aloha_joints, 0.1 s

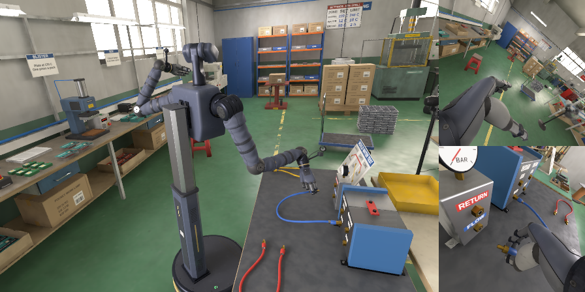R joints 13 14 4 78 -22 -100 126, 455 -454 76, 23 -11 -97, -65 -75 -7, 13, tips 15 33 124, 23 60 125, 7 62 125, -11 43 56, -22 42 51. L joints 116 136 -40 138 107 -77 100, 227 433 712, 87 -40 -31, -40 -91 4, 96, tips 15 12 123, 21 -106 124, 4 -106 125, -13 -107 122, -28 -104 102. Torso joints 884. Base. Camera -612 -1141 867, 51 77 -38, 82 -57 -6
[2.025, 2.377, -0.699, 2.407, 1.874, -1.350, 1.751, 1.00, 0.015, 0.012, 0.123, 0.021, -0.106, 0.124, 0.004, -0.106, 0.125, -0.013, -0.107, 0.122, -0.028, -0.104, 0.102, 0.222, 0.237, 0.071, 1.366, -0.392, -1.748, 2.194, 0.13, 0.015, 0.033, 0.124, 0.023, 0.060, 0.125, 0.007, 0.062, 0.125, -0.011, 0.043, 0.056, -0.022, 0.042, 0.051, 0.884, 0.000, 0.000, 0.000]

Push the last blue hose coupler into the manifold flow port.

[2.025, 2.377, -0.700, 2.407, 1.874, -1.350, 1.751, 1.00, 0.015, 0.012, 0.123, 0.021, -0.106, 0.124, 0.004, -0.106, 0.125, -0.013, -0.107, 0.122, -0.028, -0.104, 0.102, 0.330, 0.238, 0.132, 1.191, -0.394, -1.735, 2.273, 0.00, 0.021, 0.063, 0.111, 0.021, 0.043, 0.118, 0.006, 0.050, 0.119, -0.011, 0.043, 0.056, -0.021, 0.042, 0.051, 0.884, 0.000, 0.000, 0.000]
